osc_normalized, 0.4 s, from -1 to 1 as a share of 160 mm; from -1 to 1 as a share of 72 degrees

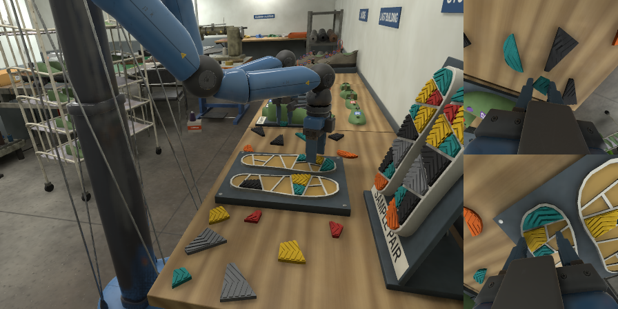R 535 74 48, 0 0 -100, -33 -94 0, 60. L 413 362 53, 0 1 -100, -97 -24 0, 31. Base. Camera 525 -781 432, -25 88 -41, 97 26 -5

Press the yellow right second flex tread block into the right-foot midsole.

[-0.065, -0.684, 0.030, 0.001, -0.001, -0.193, -0.36, -0.072, -0.604, 0.018, -0.004, -0.001, 0.007, 0.55, 0.000, 0.000, 0.000]
